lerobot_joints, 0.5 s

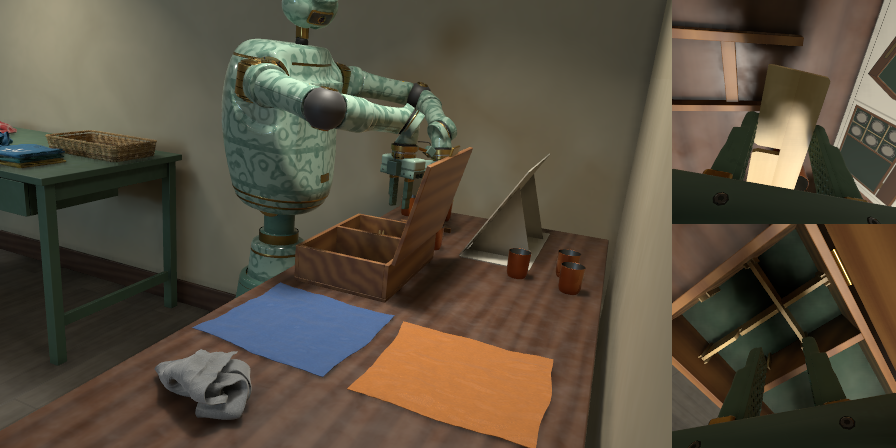R joints 88 36 -95 109 113 -101 38, 426 -136 163, 0 -1 -100, 92 -39 0, 33. L joints 87 46 -103 107 -124 73 123, 464 182 116, 13 -17 -98, 97 -17 16, 44. Torso joints 385. Base. Camera 846 -1551 516, -37 89 -28, 91 40 7
{"right_j1.pos": 87.6, "right_j2.pos": 35.9, "right_j3.pos": -94.7, "right_j4.pos": 108.9, "right_j5.pos": 112.6, "right_j6.pos": -101.0, "right_j7.pos": 37.7, "right_grip.pos": 30, "left_j1.pos": 86.9, "left_j2.pos": 46.2, "left_j3.pos": -103.1, "left_j4.pos": 106.7, "left_j5.pos": -124.2, "left_j6.pos": 72.6, "left_j7.pos": 122.8, "left_grip.pos": 40, "t1.pos": 385.0, "forward.pos": 0.0, "left.pos": 0.0, "turn_left.pos": 0.0}

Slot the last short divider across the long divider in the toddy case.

{"right_j1.pos": 92.0, "right_j2.pos": 35.3, "right_j3.pos": -96.2, "right_j4.pos": 109.6, "right_j5.pos": 116.2, "right_j6.pos": -100.7, "right_j7.pos": 52.3, "right_grip.pos": 30, "left_j1.pos": 81.6, "left_j2.pos": 52.5, "left_j3.pos": -98.2, "left_j4.pos": 114.8, "left_j5.pos": -126.0, "left_j6.pos": 56.5, "left_j7.pos": 119.7, "left_grip.pos": 34, "t1.pos": 385.0, "forward.pos": 0.0, "left.pos": 0.0, "turn_left.pos": 0.0}
